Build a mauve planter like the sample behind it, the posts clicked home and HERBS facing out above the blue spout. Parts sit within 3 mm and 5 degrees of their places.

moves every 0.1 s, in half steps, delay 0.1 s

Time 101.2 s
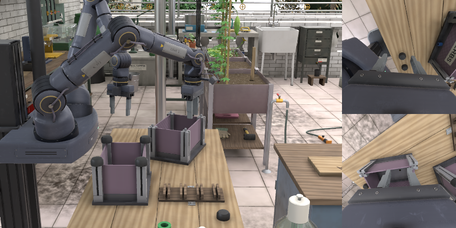C517 R518627637501600501455501411051e454540597 L440641679495599489590500457065e423520722

R511494384498506500505 L491554406491514504500
R512494382500506500500 L488556405489514504500
R512494382500506500506 L490556404489514506500
R511494384500506500500 L489556410491514506500
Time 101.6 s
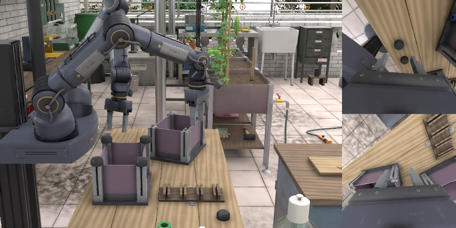C517 R521626612500600500451501413062e451539585 L438653660490598483585500448065e442528704

R511494386500506500504 L491552420493514503500
R511496384500506500500 L491542443494510501500
R512496382498508500500 L495530462496506501500
R511496386498508500500 L497516484496502501500
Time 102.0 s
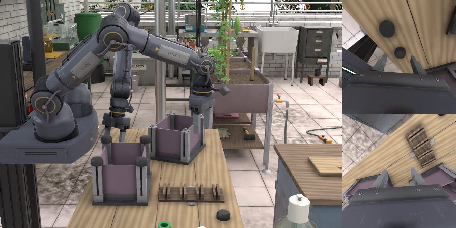C517 R523625588500600501447501415066e450540576 L436663645485597480580500441065e451536689

R512494388500506500500
R512494388500506500500e506532454
R511496386500506500500
R512496390498506500500
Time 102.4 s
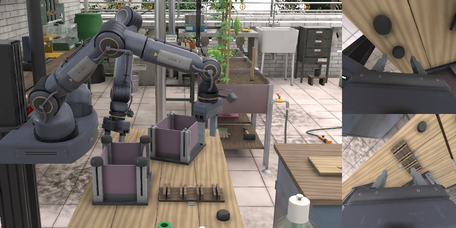C517 R526625564500600501443500418066e450546567 L436665643485597479580500440065e451537689

R512496400
R508496423500504498500
R504496446
R501496473
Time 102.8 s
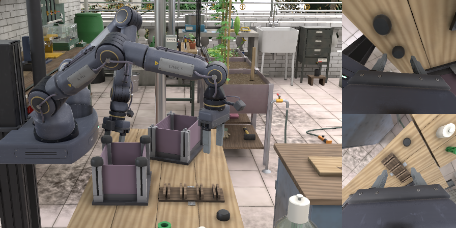C517 R528624545500600501440501420066e452552562 L436665643485597479580500440065e451537689

R499498494498500500500
hold
hold
hold
